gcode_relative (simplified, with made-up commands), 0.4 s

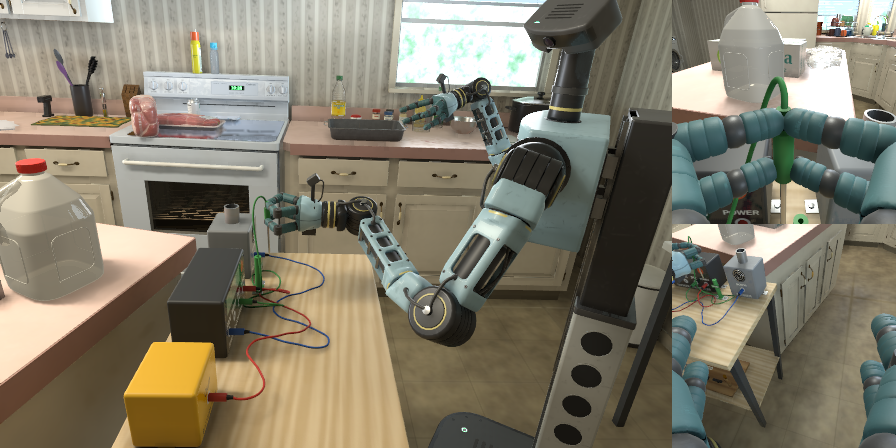R 465 -270 343, 60 72 -36, 76 -65 -4, 112, tips 19 -66 131, 19 66 131, -19 66 131, -19 -66 131. L 583 322 204, 85 52 2, 52 -85 0, 0, tips 19 7 106, 19 -8 106, -19 -11 108, -19 11 108. Base. Camera -5 1040 567, 45 -81 -39, -87 -50 4

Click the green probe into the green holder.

T2 G91 G1 X9.3 Y-0.4 Z-0.4 A0.4 B-0.3 C0.0 S0.2
